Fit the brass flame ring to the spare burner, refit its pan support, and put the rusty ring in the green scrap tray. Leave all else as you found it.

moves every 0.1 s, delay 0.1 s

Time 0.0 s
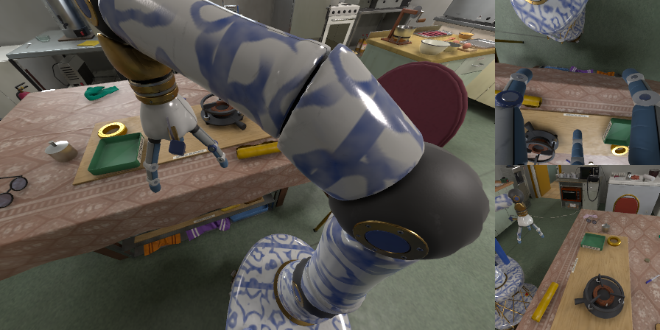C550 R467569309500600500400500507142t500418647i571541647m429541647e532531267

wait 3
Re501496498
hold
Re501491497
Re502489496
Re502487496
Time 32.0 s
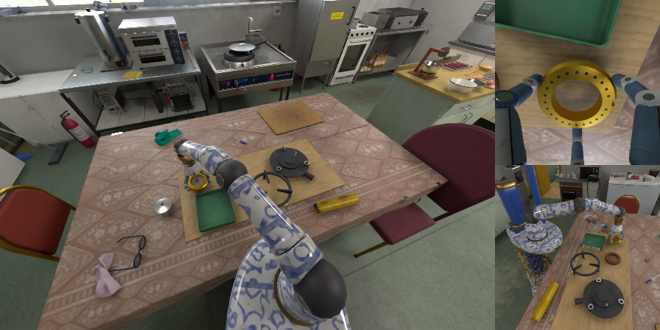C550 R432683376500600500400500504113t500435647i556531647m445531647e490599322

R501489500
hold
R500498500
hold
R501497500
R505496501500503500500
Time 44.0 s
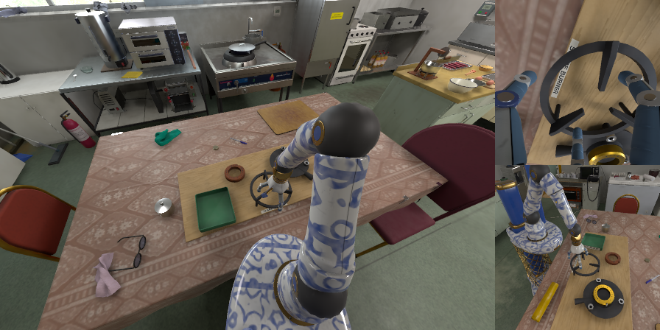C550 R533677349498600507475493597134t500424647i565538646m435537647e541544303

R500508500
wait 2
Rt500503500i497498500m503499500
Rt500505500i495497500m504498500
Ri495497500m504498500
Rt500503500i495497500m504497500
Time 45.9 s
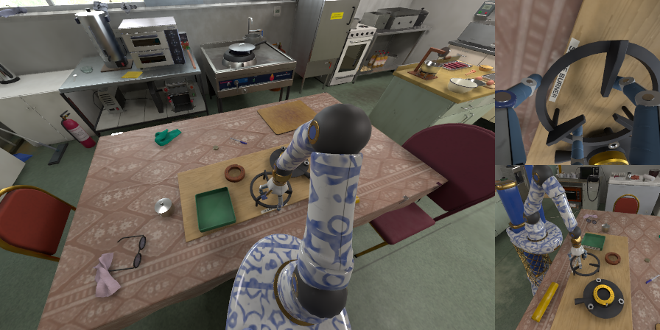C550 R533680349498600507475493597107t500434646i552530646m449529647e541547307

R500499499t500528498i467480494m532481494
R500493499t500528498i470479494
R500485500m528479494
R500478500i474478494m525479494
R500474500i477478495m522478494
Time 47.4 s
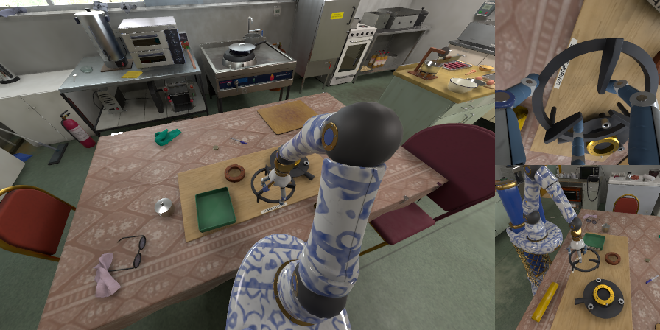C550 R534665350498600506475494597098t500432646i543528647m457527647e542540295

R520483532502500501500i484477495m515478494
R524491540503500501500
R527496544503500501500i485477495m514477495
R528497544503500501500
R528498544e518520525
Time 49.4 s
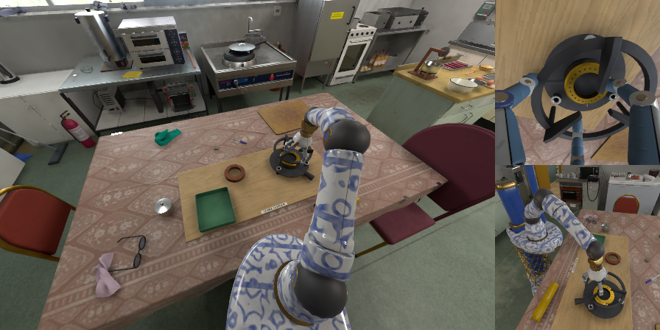C550 R566661404495599511475488596098t500430645i544526647m457525647e560566323

hold
R500498499
R500504500502500500500
R500510500
R499513500502500500500
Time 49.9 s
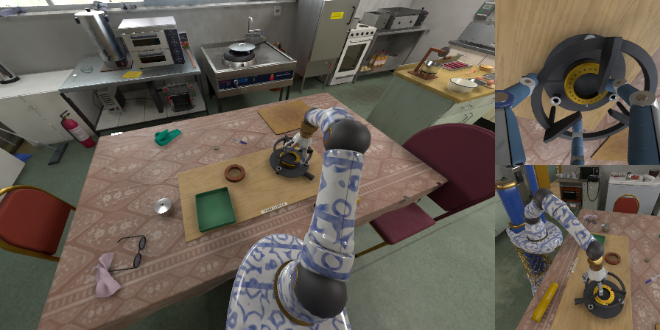C550 R566662404495599512475487596098t500430645i544526647m457525647e559566323

R499513500
R500511500
R500508500
R500505499
R500504499
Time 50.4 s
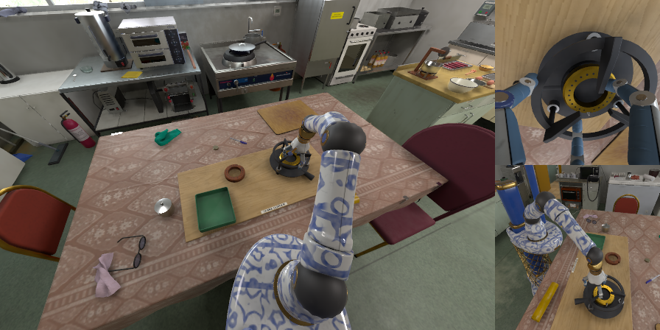C550 R566670404496599513475486596098t500430645i544526647m457525647e560569325

R500503499
R500501499
hold
hold
R500500500t500519502i492491499m508492499
Rt500500501i500500501m500500501
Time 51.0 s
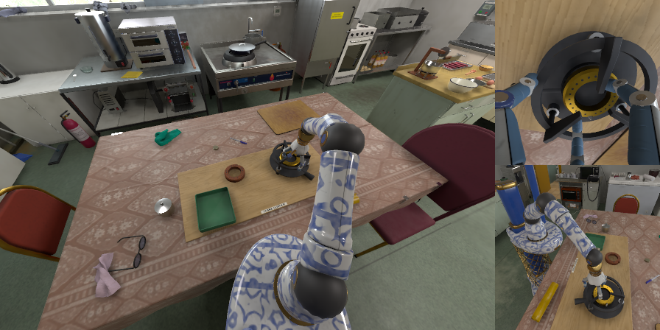C550 R566672404496599513475486596098t500430645i544526647m457525647e560570326

R500500499500500500500t500499500i501500500m499500500
Rt500498500i502500500m498500500
Ri502500500m498500500
Rt500498500i503500500m497500500
Rt500497500i511505499m488506499
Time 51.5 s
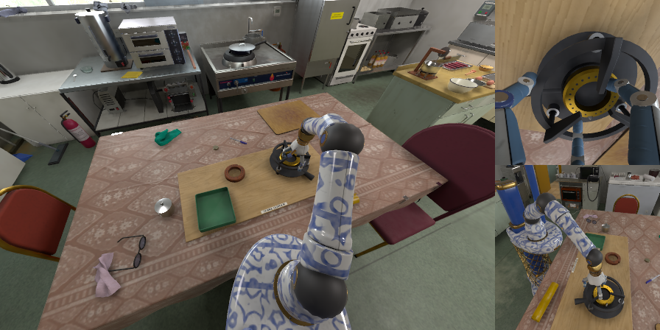C550 R566672404496599513475486596104t500427645i547528648m454527648e560570326

Rt500495500i515508499m484509499
Rt500492501i517510499m482511499
Rt500495502i515508499m485509499
hold
Rt500499501
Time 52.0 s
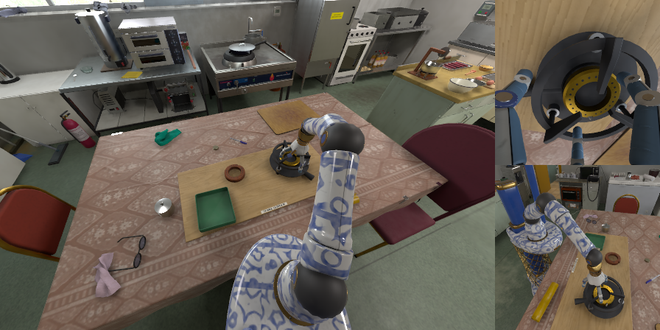C550 R566672404496599513475486596139t500418646i565538647m434538647e560570326

Rt500500499
Rt500501499
Rt500502500
hold
hold
R500491500
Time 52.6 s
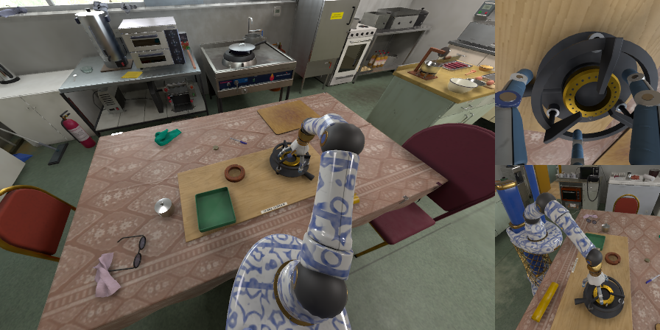C550 R566672404496599513475486596142t500419647i570540646m430540646e560570326

R499481500t500503500i497499500m503498500
R493472499t500505500i495497500m505497500
R484470498
R467479497498500500500t500501500i497498501m503499501
R452491495497500500500t500508502i489494503m511494503
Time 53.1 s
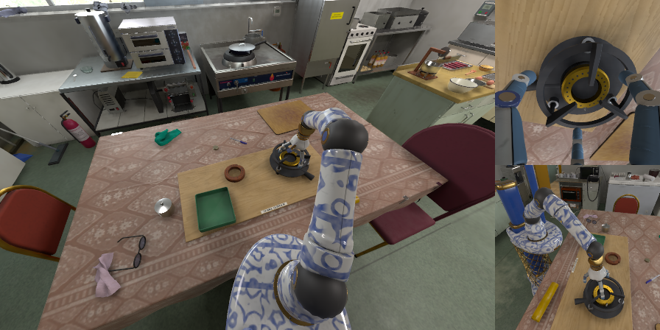C550 R563662404496599513475486596135t500424647i565537647m435538647e558565323

R445498495497500499500t500501500i499500500m501500500
R444500494t500504501i493496501m507496501
R444501494498500499500t500497498i505503498m495503498
R444501494497500499500t500498499m496502499
R444504494497500500500
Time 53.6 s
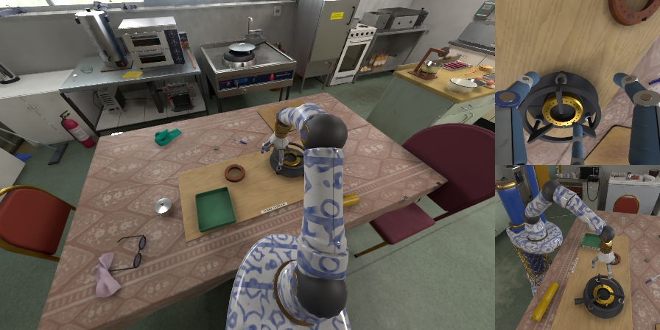C550 R532660400498600508475491596126t500427647i561535648m439535648e540562323

R445508494497500500500
R448515494
R449521495498499499500
R451525495498499499500
R452526495498500500500
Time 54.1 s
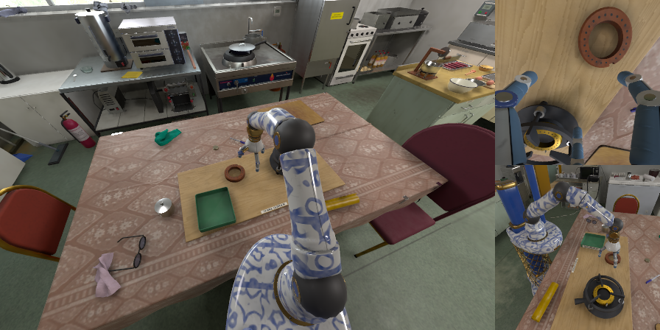C550 R506666397499600504475496597132t500426647i564537646m436537647e528568326

R457524495498500500500
R464520495
R473515497499500500500
R482510498
R491506499
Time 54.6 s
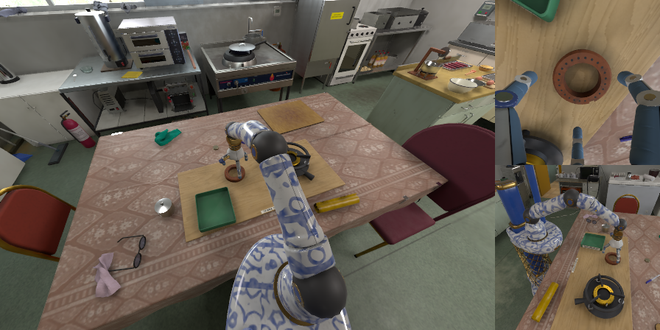C550 R484679395500600500475500597132t500426647i564537646m436537647e514580329

hold
hold
hold
hold
R500506499
R500514499
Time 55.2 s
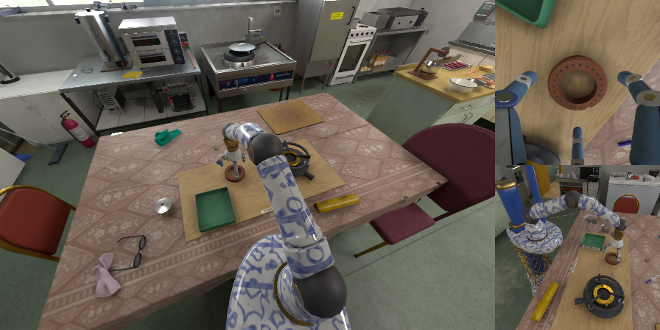C550 R482680395500600500475500597132t500426647i564537646m436537647e514581329

R500519500
R500520500
R500518499
R500514500
R500507500
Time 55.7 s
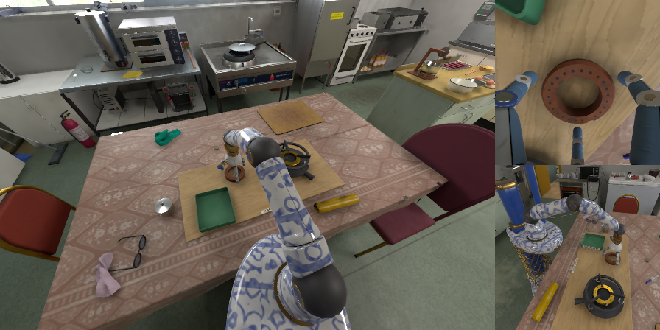C550 R482689394500600500475500597132t500426647i564537646m436537647e513586331

hold
hold
Rt500506500i495497500m503498500
hold
Rt500505500i495497500m503498500
Rt500502500i495497500m503498500
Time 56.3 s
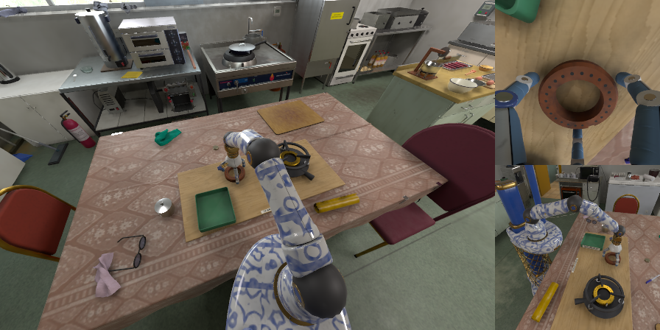C550 R482691394500600500475500597122t500431647i559534646m439535647e513587331

Ri495497500m503498499
Rt500502500i495497500m503498499
Rt500503500i500500501m504498500
Rt500503500m500501500
Rt500503500
R500500500i494496501m507496501
Rt500512501i481489500m520488501
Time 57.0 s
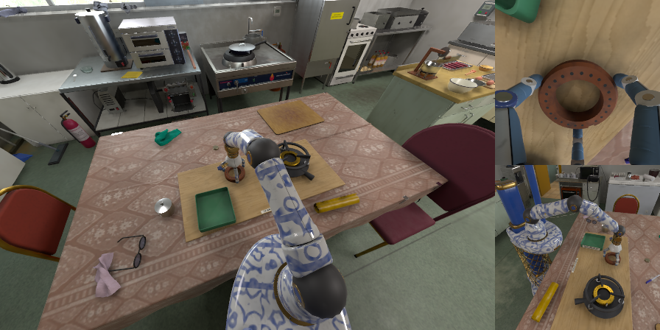C550 R482691394500600500475500597115t500435647i557533647m443533647e513587331

Rt500522500i469482498m531481498
R500496500t500526500i466481497m534480497
R500490500t500526499m533481497
R500482500
R501477499
R500476499
R500479500
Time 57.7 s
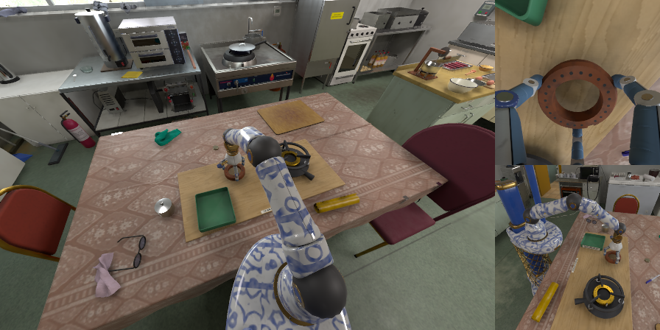C550 R482685394500600500475500597112t500436647i555532647m444532647e513583330

R500485500
hold
hold
hold
R497497492500501500500
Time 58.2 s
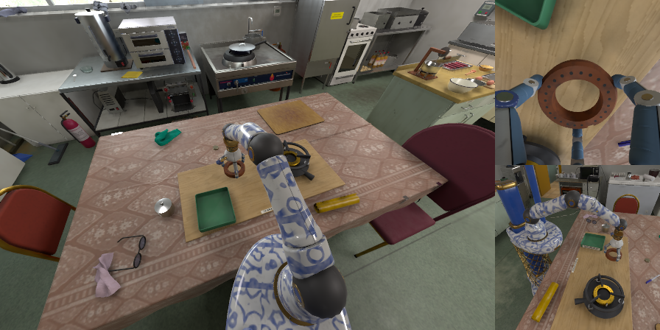C550 R482680394500600500475500597112t500436647i555532647m444532647e514580329

R493497484
R488496475500502500500i468480497
R485496467500503500500
R481496459500503500500
R479495454500504500500
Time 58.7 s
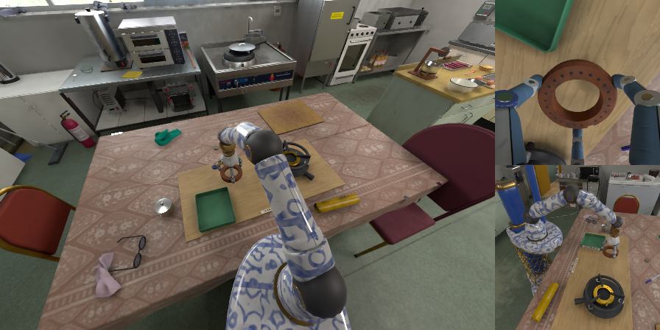C550 R477679384500600500478500597112t500436647i555531647m444532647e511573324

R478495452500504500500
R478495451499504500500
R477496451499504500500
R478496453500504500500
R481496458500503500500
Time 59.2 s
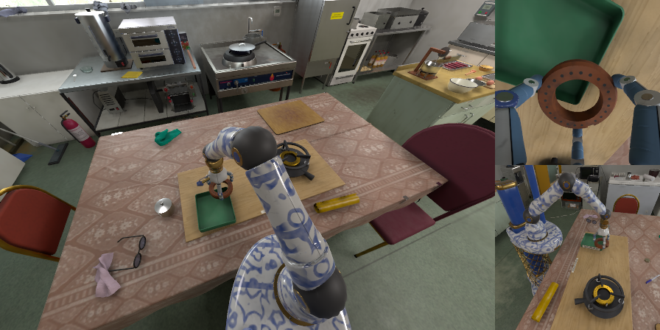C550 R466678359500600501485499599112t500436647i556531647m444532647e504562311

R484496465499503500500
R488497474
R492497482499501500500
R496497491500501500500
hold
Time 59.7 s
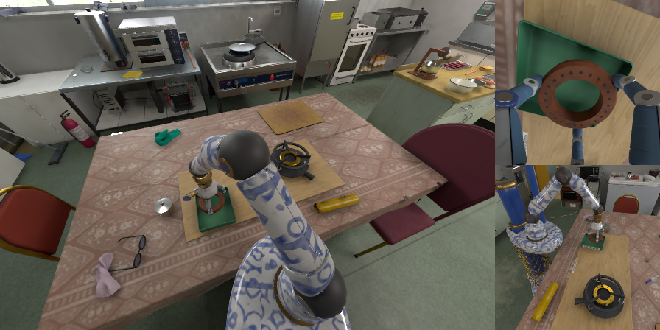C550 R458677341500600500490500599112t500436647i556531647m444532647e499557302

hold
hold
hold
R504502497
R507507495
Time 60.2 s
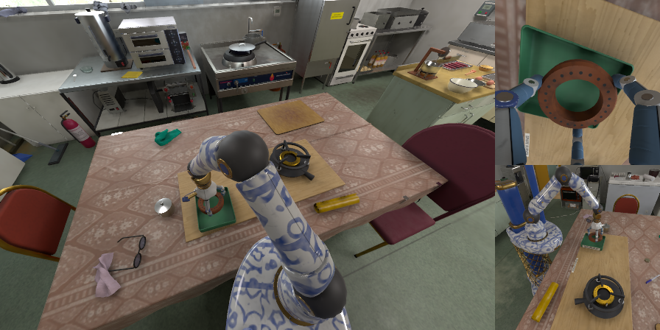C550 R458678340500600500490500600112t500436647i556531647m445532647e499557302

R505513497
R502517499
R500517500i468480497m532480497
R500514500
R500511500
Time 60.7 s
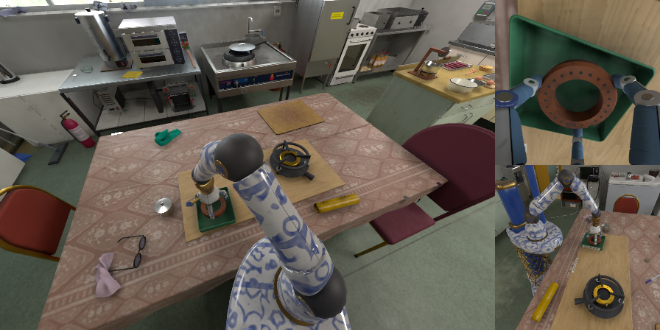C550 R459686340500600500490500600112t500436647i556531647m444532647e497560304

R500510500t500519500i476485499m524485499
Rt500506501i492495501m508495501
R501500499t500499500i501500500m499500500
Rt500499500i501501500m499501500
Rt500499500i501501500m499501500
